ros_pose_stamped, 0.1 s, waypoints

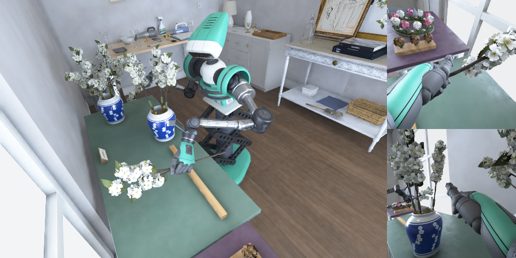R 381 -296 997, 9 89 -45, 75 24 62, 0, tips 64 96 79, 23 64 95, 5 66 100, -12 62 95, -30 56 82. L 617 459 954, 63 -20 -75, -22 -97 7, 0, tips 54 -100 78, 22 -53 80, 5 -49 66, -12 -46 63, -29 -48 65. Base. Camera 786 1019 1591, -37 -71 -60, -85 52 -9
right_pose: {position: {x: 0.3814, y: -0.2957, z: 0.9968}, orientation: {x: -0.372, y: -0.766, z: -0.492, w: 0.182}}
right_gripper: {position: 0.0000}
right_thumb: {thumb_x: 0.0638, thumb_y: 0.0961, thumb_z: 0.0794}
right_index: {index_x: 0.0227, index_y: 0.0644, index_z: 0.0951}
right_middle: {middle_x: 0.0048, middle_y: 0.0662, middle_z: 0.1005}
right_ring: {ring_x: -0.0124, ring_y: 0.0616, ring_z: 0.0949}
right_little: {little_x: -0.0301, little_y: 0.0559, little_z: 0.0820}
left_pose: {position: {x: 0.6173, y: 0.4586, z: 0.9536}, orientation: {x: 0.930, y: -0.091, z: 0.348, w: 0.074}}
left_gripper: {position: 0.0000}
left_thumb: {thumb_x: 0.0541, thumb_y: -0.1003, thumb_z: 0.0780}
left_index: {index_x: 0.0221, index_y: -0.0528, index_z: 0.0805}
left_middle: {middle_x: 0.0050, middle_y: -0.0489, middle_z: 0.0655}
left_ring: {ring_x: -0.0123, ring_y: -0.0460, ring_z: 0.0630}
left_little: {little_x: -0.0294, little_y: -0.0479, little_z: 0.0649}
base: {forward: 0.0000, left: 0.0000, turn_left: 0.000}

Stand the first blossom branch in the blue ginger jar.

right_pose: {position: {x: 0.3809, y: -0.2958, z: 0.9968}, orientation: {x: -0.372, y: -0.766, z: -0.492, w: 0.182}}
right_thumb: {thumb_x: 0.0639, thumb_y: 0.0961, thumb_z: 0.0794}
right_index: {index_x: 0.0227, index_y: 0.0643, index_z: 0.0950}
right_middle: {middle_x: 0.0048, middle_y: 0.0661, middle_z: 0.1004}
right_ring: {ring_x: -0.0124, ring_y: 0.0615, ring_z: 0.0948}
right_little: {little_x: -0.0301, little_y: 0.0558, little_z: 0.0819}
left_pose: {position: {x: 0.6095, y: 0.4312, z: 0.9815}, orientation: {x: 0.910, y: -0.124, z: 0.378, w: 0.116}}
left_thumb: {thumb_x: 0.0540, thumb_y: -0.1003, thumb_z: 0.0781}
left_index: {index_x: 0.0221, index_y: -0.0520, index_z: 0.0785}
left_middle: {middle_x: 0.0050, middle_y: -0.0488, middle_z: 0.0644}
left_ring: {ring_x: -0.0123, ring_y: -0.0461, ring_z: 0.0615}
left_little: {little_x: -0.0294, little_y: -0.0479, little_z: 0.0648}
base: {forward: -0.0001, left: -0.0003, turn_left: 0.000}
